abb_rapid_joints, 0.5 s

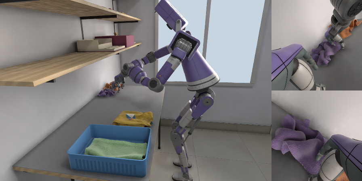R joints 90 14 -97 48 42 -39 63, 678 -95 18, 5 0 -100, 100 -1 5, 24, tips 15 20 124, 15 74 125, 6 43 74, -10 40 66. L joints 52 18 -29 98 25 -72 8, 570 73 123, 10 -4 -99, -90 41 -11, 24, tips 15 -19 124, 15 -74 125, 6 -43 75, -10 -40 67. Torso joints 454. Base. Camera 64 1451 569, 24 -92 -32, -97 -24 -3
T_ROB_R: MoveAbsJ [89.8,14.5,-97.3,48.2,41.7,-38.9,63.2], vmax, fine, tool0;
T_ROB_R: g_MoveTo 23.9;
T_ROB_R: Set_thumb [14.9,19.7,124.2];
T_ROB_R: Set_index [15.4,73.8,125.4];
T_ROB_R: Set_middle [6.2,43.5,73.9];
T_ROB_R: Set_ring [-10.1,40.1,65.7];
T_ROB_L: MoveAbsJ [52.4,17.7,-28.6,98.3,24.8,-71.9,8.0], vmax, fine, tool0;
T_ROB_L: g_MoveTo 24.4;
T_ROB_L: Set_thumb [15.0,-19.5,124.2];
T_ROB_L: Set_index [15.3,-74.4,125.5];
T_ROB_L: Set_middle [6.3,-43.4,74.7];
T_ROB_L: Set_ring [-9.8,-40.2,66.6];
Set_torso [453.7];
Set_base [0.0,0.0,0.0];

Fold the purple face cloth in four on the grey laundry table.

T_ROB_R: MoveAbsJ [89.2,13.4,-97.1,45.7,42.2,-37.7,62.1], vmax, fine, tool0;
T_ROB_R: g_MoveTo 10.7;
T_ROB_R: Set_thumb [15.8,31.5,122.2];
T_ROB_R: Set_index [16.2,61.5,123.3];
T_ROB_R: Set_middle [6.2,43.5,71.9];
T_ROB_R: Set_ring [-10.1,40.1,63.7];
T_ROB_L: MoveAbsJ [52.5,17.6,-28.7,98.1,24.8,-71.9,8.0], vmax, fine, tool0;
T_ROB_L: g_MoveTo 24.2;
T_ROB_L: Set_thumb [14.9,-19.6,124.2];
T_ROB_L: Set_index [15.2,-74.4,125.5];
T_ROB_L: Set_middle [6.4,-43.5,75.0];
T_ROB_L: Set_ring [-10.0,-40.2,67.0];
